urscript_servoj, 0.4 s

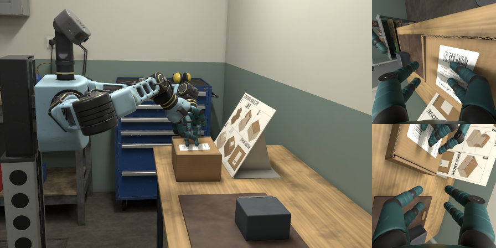R joints 129 76 -112 135 76 -62 48, 480 -206 215, 67 22 -71, 68 21 71, 40, tips 18 -28 131, 19 28 131, -19 28 131, -19 -28 131. L joints 81 25 -76 82 111 -64 -46, 512 -61 142, -6 -71 -70, 8 69 -72, 57, tips 18 37 131, 19 -36 131, -19 -36 131, -19 36 131. Torso joints 599. Base. Camera 146 -1463 538, 23 95 -23, 97 -23 3
servoj([2.2521, 1.3264, -1.9530, 2.3631, 1.3294, -1.0772, 0.8331]) # right
rq_move(163) # right
set_thumb([0.018, -0.028, 0.131]) # right
set_index([0.019, 0.028, 0.131]) # right
set_middle([-0.019, 0.028, 0.131]) # right
set_ring([-0.019, -0.028, 0.131]) # right
servoj([1.4192, 0.4407, -1.3305, 1.4296, 1.9415, -1.1145, -0.7981]) # left
rq_move(125) # left
set_thumb([0.018, 0.037, 0.131]) # left
set_index([0.019, -0.036, 0.131]) # left
set_middle([-0.019, -0.036, 0.131]) # left
set_ring([-0.019, 0.036, 0.131]) # left
set_torso([0.599])
set_base([0.000, 0.000, 0.0000])

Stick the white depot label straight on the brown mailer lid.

servoj([2.2559, 1.3271, -1.9502, 2.3646, 1.3338, -1.0809, 0.8326]) # right
servoj([1.4775, 0.5266, -1.2684, 1.4532, 2.0085, -1.2209, -0.8026]) # left
rq_move(145) # left
set_thumb([0.018, 0.033, 0.131]) # left
set_index([0.019, -0.026, 0.130]) # left
set_middle([-0.019, -0.027, 0.130]) # left
set_ring([-0.019, 0.029, 0.131]) # left
set_torso([0.598])
set_base([0.000, 0.000, 0.0004])
